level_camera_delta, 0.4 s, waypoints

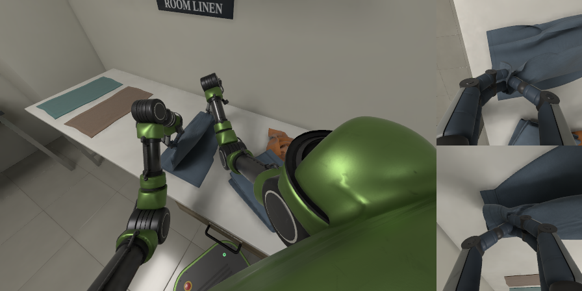R -36 573 741, -15 98 9, -48 0 -88, 0, tips 0 -3 140, 12 6 144, -12 9 144. L -194 511 445, -15 99 8, 64 3 77, 0, tips 0 7 141, 12 -9 144, -12 -9 144. Base. Head -35 50. Camera 1490, 0 77 64, 100 0 0

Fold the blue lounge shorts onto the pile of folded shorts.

R500501500t500518490i500484492m500481491 L500501500500500500501t500480489i500519491m500518492 B500500500
